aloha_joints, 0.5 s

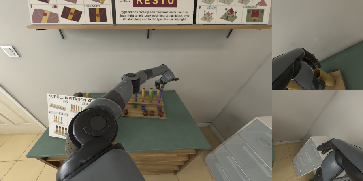R joints 74 83 -41 124 81 -89 59, 543 -205 431, 0 0 -100, 100 0 0, 96, tips 17 -13 122, 29 106 123, 6 107 125, -18 107 121. L joints 67 54 -63 39 -129 71 -107, 710 482 123, -1 0 -100, -37 -93 0, 34, tips 17 -22 124, 26 -72 125, 6 -72 125, -13 -40 67. Torso joints 667. Base. Head 52 37. Camera 104 69 636, 49 63 -60, 79 -62 0
[1.174, 0.948, -1.101, 0.674, -2.255, 1.241, -1.873, 0.36, 0.017, -0.022, 0.124, 0.026, -0.072, 0.125, 0.006, -0.072, 0.125, -0.013, -0.040, 0.067, 1.289, 1.442, -0.714, 2.164, 1.416, -1.546, 1.032, 1.00, 0.017, -0.013, 0.122, 0.029, 0.106, 0.123, 0.006, 0.107, 0.125, -0.018, 0.107, 0.121, 0.667, 0.000, 0.000, 0.000, 0.908, 0.647]

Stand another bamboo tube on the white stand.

[1.171, 0.945, -1.101, 0.671, -2.255, 1.235, -1.872, 0.08, 0.020, -0.059, 0.111, 0.024, -0.052, 0.120, 0.006, -0.053, 0.118, -0.013, -0.040, 0.064, 1.290, 1.442, -0.713, 2.164, 1.416, -1.547, 1.033, 1.00, 0.017, -0.013, 0.122, 0.029, 0.106, 0.124, 0.006, 0.107, 0.125, -0.018, 0.107, 0.121, 0.667, 0.000, 0.000, 0.000, 0.907, 0.647]
